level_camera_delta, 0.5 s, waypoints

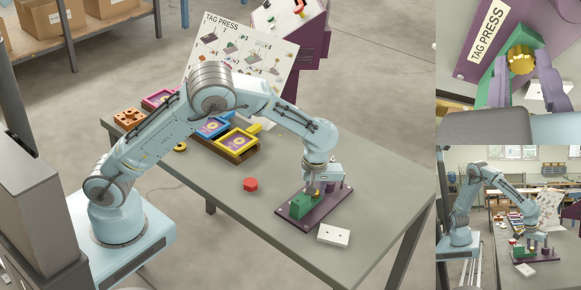R 254 902 939, 1 100 -1, 100 -1 -1, 26. Base. Camera 952, 0 62 79, 100 0 0

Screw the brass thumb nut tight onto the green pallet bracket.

R506500510500601500491 B500501500
